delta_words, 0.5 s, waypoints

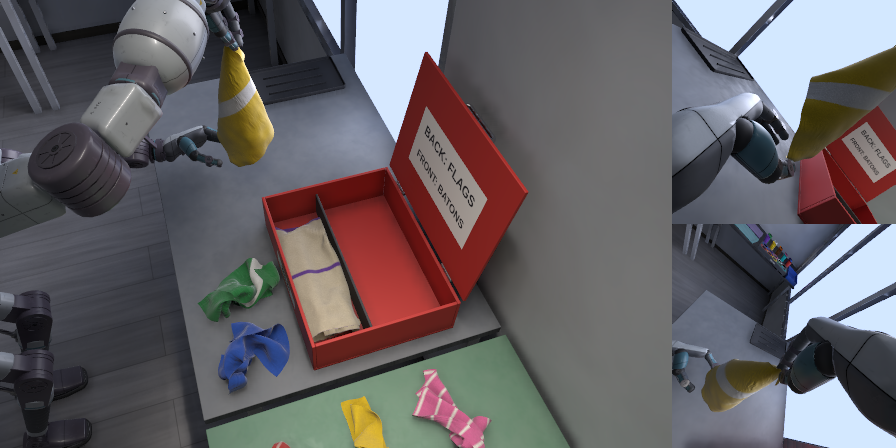R -241 792 1169, 26 97 1, -8 1 100, 0, tips 19 55 151, 28 67 155, 6 63 152. L -312 1142 1160, 85 10 -51, -51 -1 -86, 39, tips 21 -28 153, 30 -88 154, 6 -88 154. Base. Camera 1254, 0 78 63, 100 0 0

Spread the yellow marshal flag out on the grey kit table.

R right 0t506522490i500480491m500495497 L right 21 near 12t500500500i500500500m500500500 B500500500
